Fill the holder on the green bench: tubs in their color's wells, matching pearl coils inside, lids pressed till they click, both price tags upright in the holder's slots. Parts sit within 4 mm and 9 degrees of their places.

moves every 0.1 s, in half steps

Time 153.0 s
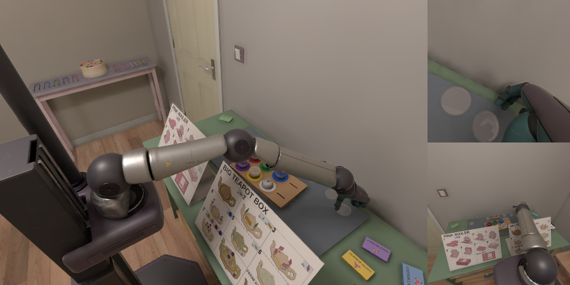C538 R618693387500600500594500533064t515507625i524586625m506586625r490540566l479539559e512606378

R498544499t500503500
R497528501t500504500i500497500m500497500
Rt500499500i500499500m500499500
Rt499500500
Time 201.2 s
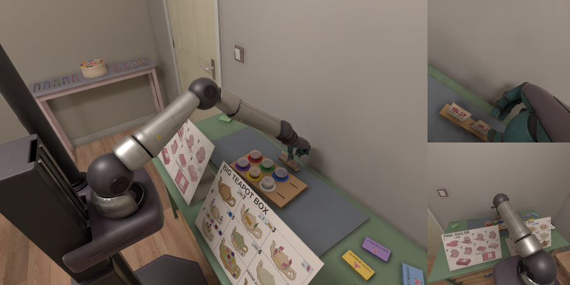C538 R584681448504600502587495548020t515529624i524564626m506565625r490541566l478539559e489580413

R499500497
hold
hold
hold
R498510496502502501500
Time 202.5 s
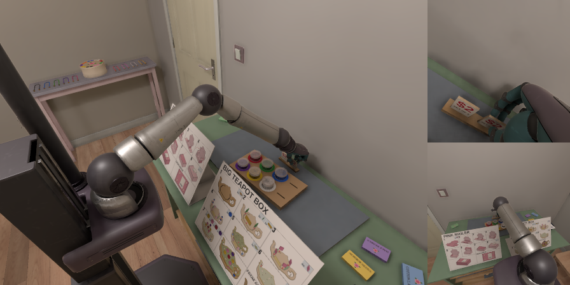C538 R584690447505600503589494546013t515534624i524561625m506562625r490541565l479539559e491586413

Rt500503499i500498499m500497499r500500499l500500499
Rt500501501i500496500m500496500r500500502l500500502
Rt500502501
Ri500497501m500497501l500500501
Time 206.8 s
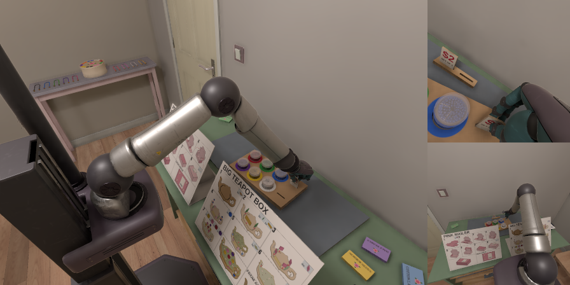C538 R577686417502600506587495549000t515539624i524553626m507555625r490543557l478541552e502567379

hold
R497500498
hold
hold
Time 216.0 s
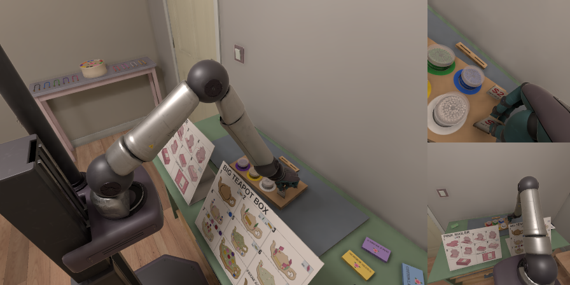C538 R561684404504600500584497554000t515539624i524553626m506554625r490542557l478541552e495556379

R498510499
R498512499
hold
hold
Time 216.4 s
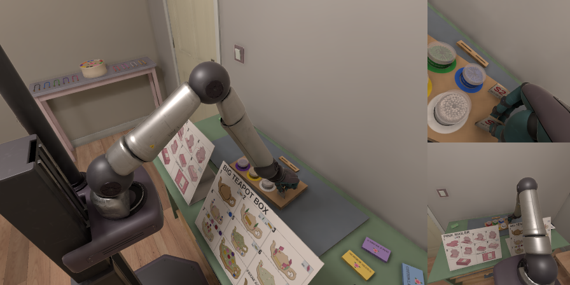C538 R560686404504600500584497554000t515539624i524553626m506554625r490542557l478541552e496558380

Rt501507498
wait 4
R498500499
hold
hold
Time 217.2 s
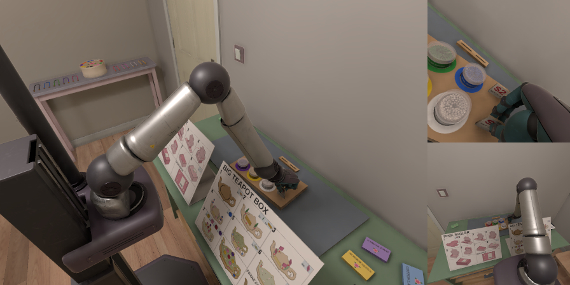C538 R560686404504600500584497554000t515539624i524553626m506554625r490542557l478541552e496558381

R499506497
R499512497t501505498i500497499m500498499
Rt500502500i500499500m500499500
R498506499t500499500i500501500m500501500
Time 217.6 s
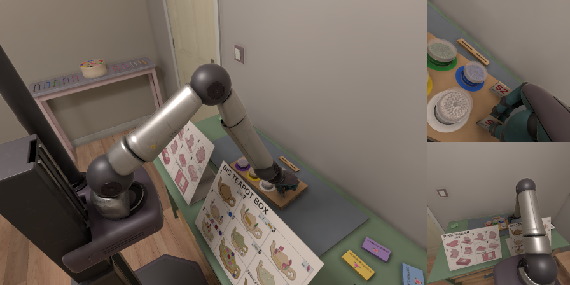C538 R561688404504600500584497554001t515538624i524554626m507555625r490542557l478541552e497559381

Rt500497500i500503500m500503500
Rt500495500i500507501m500505500
Rt500494500i500507500m500506500r500500503l500499503
Rt500496500m500504500r500500504
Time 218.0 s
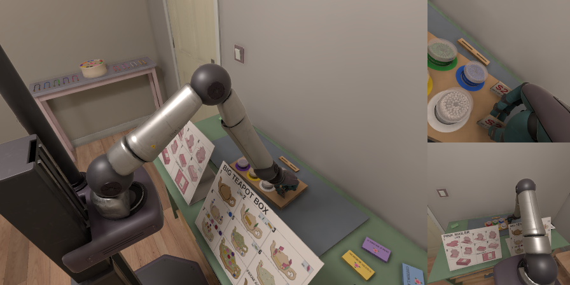C538 R561688404504600500584497554012t515533624i524560626m507560625r490542559l478540554e497559382

Rr500500504
R498496499t500496500i500505499m500505500r500497504l501498503
R498478499t500487500i500513500m500513500r500498504l501498503
R498454499i500512500e488466461
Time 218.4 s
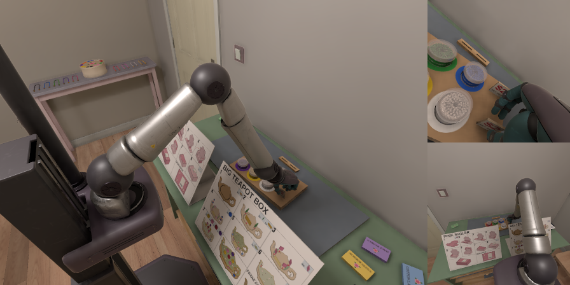C538 R561687404504600500584497554030t515525624i524570626m507569625r490540564l479538557e496559381

R498418499501500503500r500500502l500500502e480442422
R498392499501500505500r500500502e477432376
R499394497e483444352
R499412497l501501501e497478328
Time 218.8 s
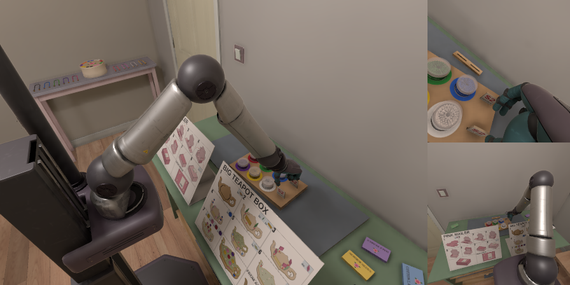C538 R560671404501600501584498554040t515519624i524574626m507574625r490540566l478538559e493549366

R501428498499500502500e505504335
R504432498e503514359
R503432499
R497438501502498501500
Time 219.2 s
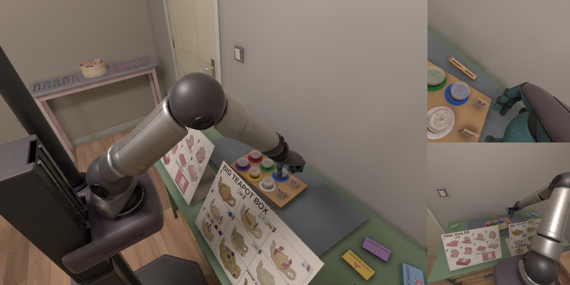C538 R561661404501600500584499554040t515519624i524574626m507574625r490540566l479539560e492549343

R496450502
R497468501
hold
hold
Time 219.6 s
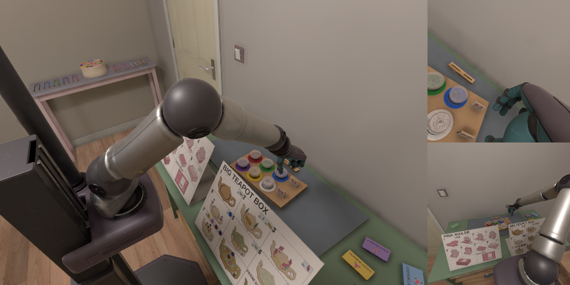C538 R561656404500600500584499555040t515519624i524574626m507574625r490540566l479539560e491549336

hold
hold
hold
hold
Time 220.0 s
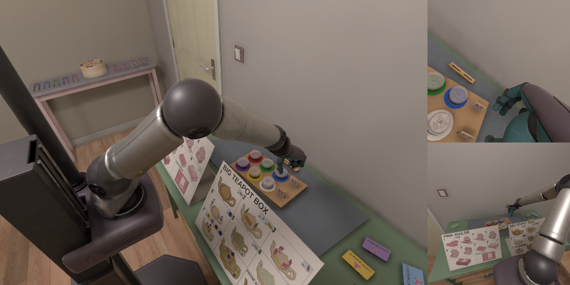C538 R561656404500600501584499555040t515519624i524574626m507574625r490540566l479539560e491549336

hold
hold
hold
hold
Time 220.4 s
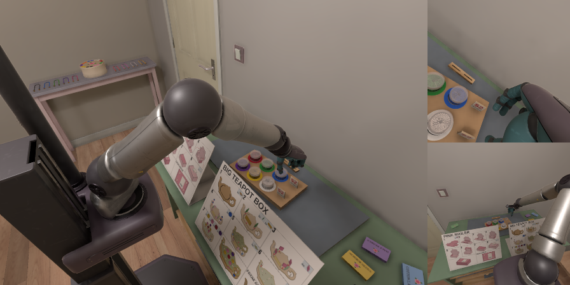C538 R561656404500600501584499555040t515519624i524574626m507574625r490540566l479539560e491549336

done
